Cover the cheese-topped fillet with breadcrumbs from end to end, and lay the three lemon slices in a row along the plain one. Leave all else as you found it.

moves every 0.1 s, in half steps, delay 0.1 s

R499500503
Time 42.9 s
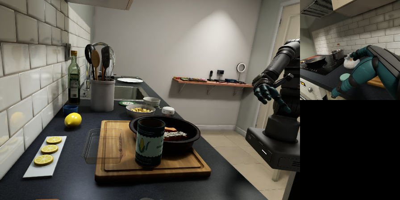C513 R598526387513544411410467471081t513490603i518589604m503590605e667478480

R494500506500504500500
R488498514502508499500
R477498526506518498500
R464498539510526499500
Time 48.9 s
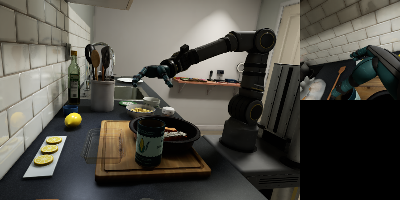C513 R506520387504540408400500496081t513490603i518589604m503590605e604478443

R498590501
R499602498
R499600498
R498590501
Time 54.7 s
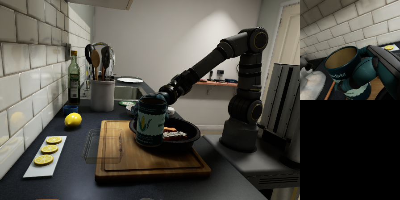C513 R507538373504540408400500496066t513500604i518579606m503580605e593479437

R502498506505498503500
R504498511511494503500
R509496522521490506500
R512494530530486507500
R514492538535482510500
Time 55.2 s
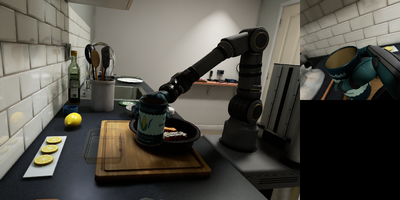C513 R508538374506545411400499493066t513500604i518579606m503580605e594478438

R515492541539480511500
R516492543541478510500
R516490545543478509500
R518492545543478509500
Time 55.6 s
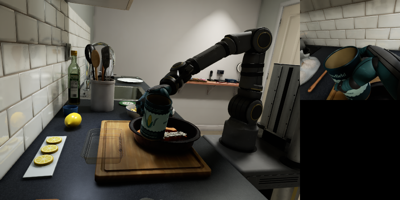C513 R511538381512564424402496481066t513500604i518579606m503580605e599478440

R518492543543478511500
R518494543543478511500
R517494541543478511500
R519496540541478510500
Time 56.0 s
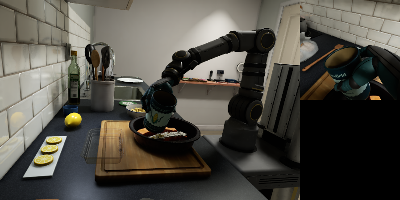C513 R514537389516581444405496468066t513500604i518579606m504580605e603478442

R519498540541478510500
R519500540543478509500
R519502540543478511500
R518504538543478511500
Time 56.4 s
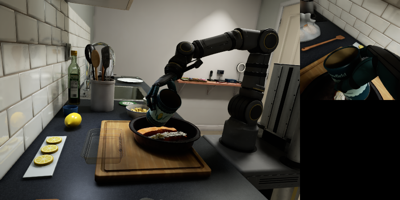C513 R518537396516593468411500455066t513500604i518579606m504580605e607478443

R518506538541478510500
R518508536541478510500
R518512538541478510500
R518514536543478511500
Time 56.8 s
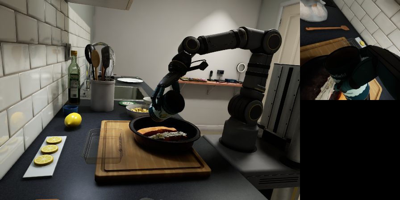C513 R521538404513599493417507445066t513500604i518579606m504580605e610478443

R518516536543478511500
R518518536543478511500
R520520536541478510500
R520522536541478510500
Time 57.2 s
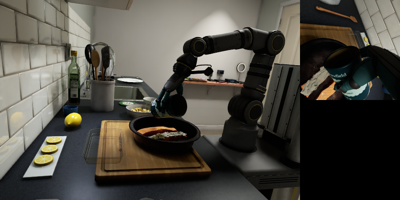C513 R524541411505598520424517437066t513500604i518579606m504580605e613479444

R520522536541478510500
R517522534541480510500
R517522534541480510500
R516520531537482509500
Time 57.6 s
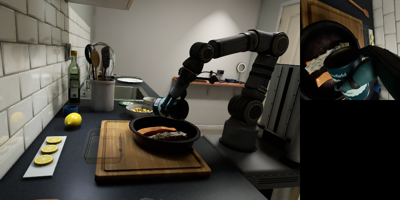C513 R527545417495590543431528433066t514500604i518579606m504580605e617480444

R515518529532482509500
R512516524527486506500
R509512520523488505500
R507510515518492505500
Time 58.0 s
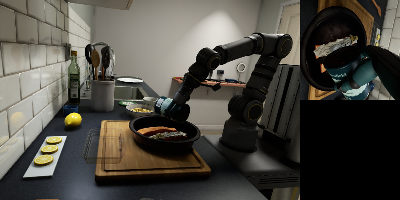C513 R530548423485580559436538433066t514500604i518579606m504580605e621481444

R506506511513494502500t500515500i499490500
hold
hold
hold
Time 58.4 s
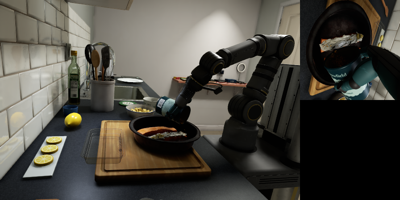C513 R531549425482574565438542434066t514501604i518578605m504580605e622481443

R498500501t500516500i500489501m500494500
hold
hold
R498500501501500502500
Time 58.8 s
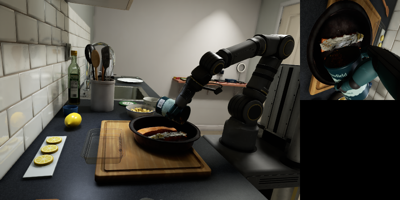C513 R531549425482574565438543434066t514501604i518579605m504580605e622481443

hold
hold
hold
hold
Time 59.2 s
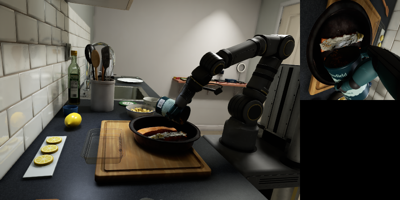C513 R531549425481573565438542434066t514501604i518579605m504580605e623481443

hold
R497504503503496501500
R497508505503492503500
R497506505503492503500
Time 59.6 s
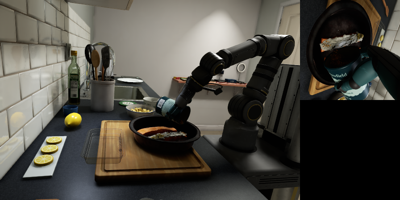C513 R531550425481573565438542434066t514501604i518579605m504580605e623481443

R499502503503494503500
R498500501
R497500499
R495500497
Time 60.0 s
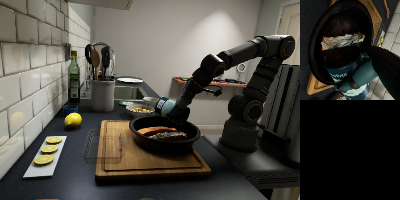C513 R531550426477572566440543432066t514501604i518579605m504580605e623482444

R492500496
R487500492
R483498486501500502500
R478498484
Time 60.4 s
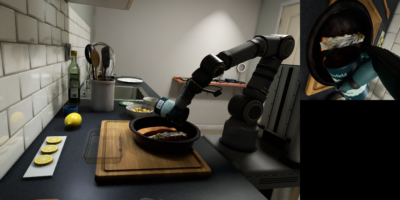C513 R530550425477571566440543432066t514501604i518579605m504580605e622481443

R477498482
R477498482501500502500
R477498482
R478498484
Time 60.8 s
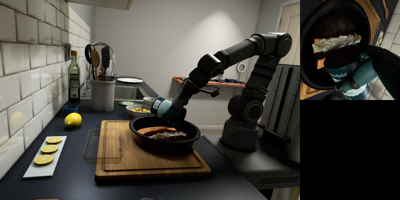C513 R526550422476571566439542433066t514501604i518579605m504580605e618480441

R476498484503500501500
R478498484
R477498482
R477498482501500502500
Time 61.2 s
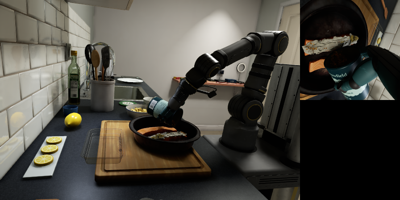C513 R523550419476570567439543433066t514501604i518579605m504580605e613479440

R477498482
R478498484501500504500
R478498484
R478498484
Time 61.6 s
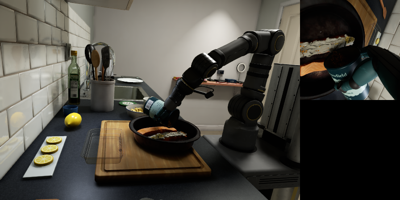C513 R519550416475569567439543433066t513501604i518579605m504580605e609478438

R476498483
R476498484501500502500
R476498484
R478498484
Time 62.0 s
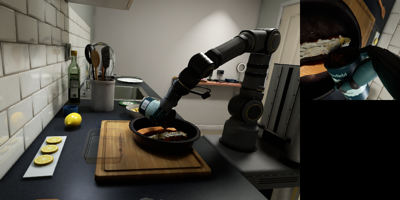C513 R515550413474569568438542434066t514501604i518579605m504580605e604478437

R478500484501500502500
R476500484
R476500484503498501500
R476498484
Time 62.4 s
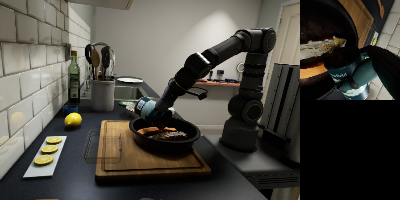C513 R511549410474568568438542434066t514501604i518579605m504580605e600478436

R476498484501500502500
R474498485501500502500
R475500487
R475500487
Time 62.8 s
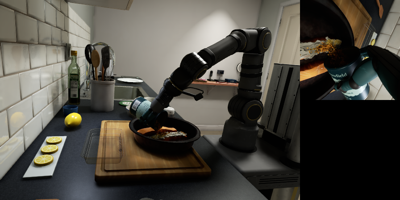C513 R507549407473568569438542434066t514501604i518579605m504580605e595479435

R475500487
R474500485
R477500486
R482500491497500499500
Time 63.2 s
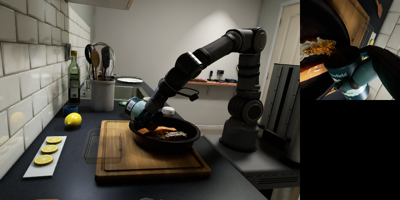C513 R503549405473567569438542434066t514501604i518579605m504580605e590479434

R489500497496500495500
R491502505490500488500
R490502509486500481500
R488500510479500475500
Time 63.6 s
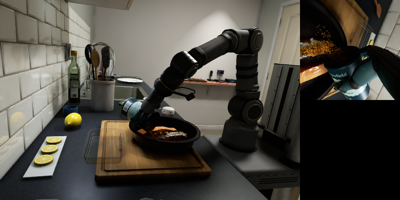C513 R501550403475570567439543433066t514501604i518579605m504580605e587480433

R487496511479500473500
R488490508479500473500
R490486507483500478500
R494488506487500485500
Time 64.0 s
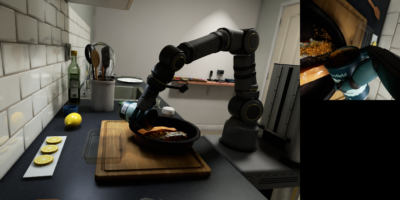C513 R499550405486580559445543428066t513501604i518579605m504580605e584481434

hold
hold
hold
hold
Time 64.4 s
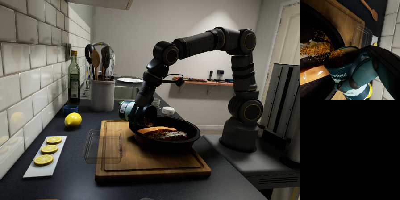C513 R499549405492584554448542426066t513501604i518579605m504580605e582481435

hold
hold
hold
hold
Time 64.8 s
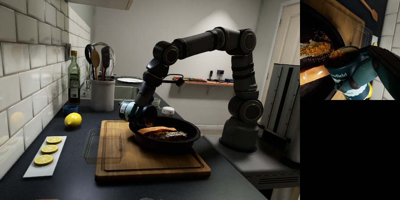C513 R499549405492584554448543426066t513501604i518579605m504580605e582481435

hold
hold
hold
hold
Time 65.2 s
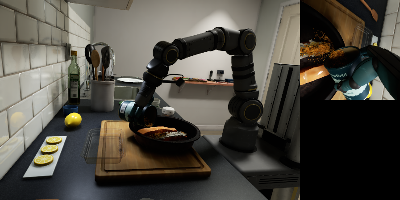C513 R499549405492584554448543426066t513501604i518579605m504580605e582481435

hold
hold
hold
hold
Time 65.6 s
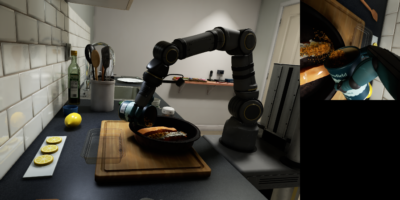C513 R499549405492584554448543426066t513501604i518579605m504580605e582481435

hold
hold
hold
hold
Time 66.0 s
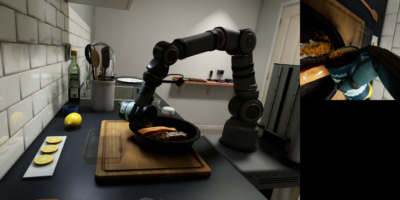C513 R499549405492584554448543426066t513501604i518579605m504580605e582481435

hold
hold
hold
hold
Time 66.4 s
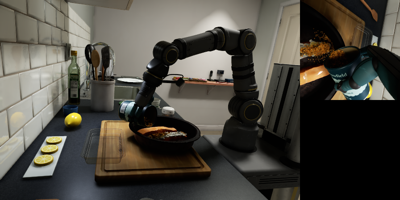C513 R499549405492584554448543426066t513501604i518579605m504580605e582481435

hold
hold
hold
hold
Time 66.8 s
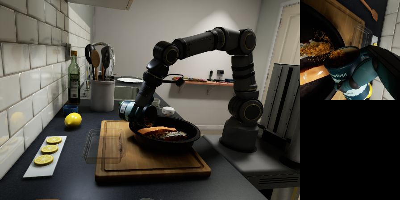C513 R499549405492584554448543426066t513501604i518579605m504580605e582481435

hold
hold
hold
hold
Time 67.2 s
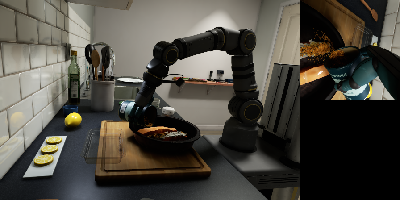C513 R499549405492584554448543426066t513501604i518579605m504580605e582481435

hold
hold
hold
hold
